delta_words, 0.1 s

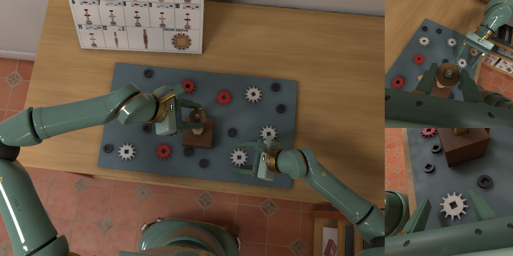R 126 1076 146, -68 71 17, 22 -2 98, 70. L -6 874 227, 70 71 5, 9 -1 -100, 43. Base. Camera 1125, -2 98 22, 100 2 0

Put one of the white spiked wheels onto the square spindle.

R right 2 down 13 away 3 L down 34 away 1 tipaway 0 close 10
